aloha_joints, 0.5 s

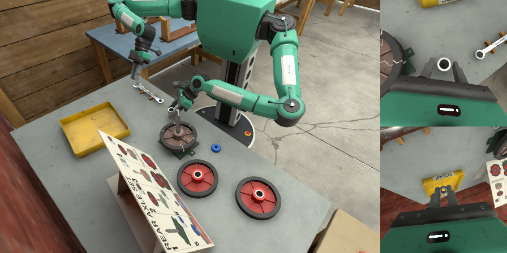R joints 83 62 -85 132 -129 73 -93, 550 -229 163, 62 10 -78, 12 97 23, 18. L joints 65 31 -86 117 -138 60 43, 534 -26 43, 42 -48 -77, -75 -66 0, 48. Torso joints 585. Base. Camera 1113 488 764, -56 -39 -73, -59 81 2
[1.143, 0.550, -1.495, 2.050, -2.414, 1.054, 0.746, 0.43, 1.448, 1.075, -1.489, 2.312, -2.245, 1.279, -1.615, 0.16, 0.585, 0.000, 0.000, 0.000]

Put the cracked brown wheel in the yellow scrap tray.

[1.160, 0.567, -1.480, 2.087, -2.390, 1.078, 0.749, 0.52, 1.449, 1.075, -1.489, 2.313, -2.246, 1.280, -1.615, 0.00, 0.585, 0.000, 0.000, 0.000]
